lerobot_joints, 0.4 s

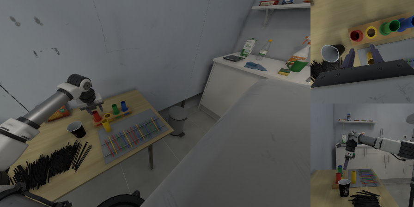R joints -42 96 80 100 94 88 131, 799 -83 140, 27 -5 -96, -16 -99 0, 46. Torso joints 518. Base. Camera 234 -56 570, 58 -50 -64, -66 -75 0
{"j1.pos": -42.3, "j2.pos": 96.3, "j3.pos": 79.9, "j4.pos": 100.4, "j5.pos": 93.8, "j6.pos": 88.3, "j7.pos": 130.9, "grip.pos": 42, "t1.pos": 518.4, "forward.pos": 0.0, "left.pos": 0.0, "turn_left.pos": 0.0}

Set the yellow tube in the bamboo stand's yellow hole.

{"j1.pos": -45.7, "j2.pos": 95.7, "j3.pos": 78.8, "j4.pos": 112.3, "j5.pos": 93.6, "j6.pos": 90.1, "j7.pos": 122.0, "grip.pos": 45, "t1.pos": 519.1, "forward.pos": -0.1, "left.pos": 0.1, "turn_left.pos": 0.0}
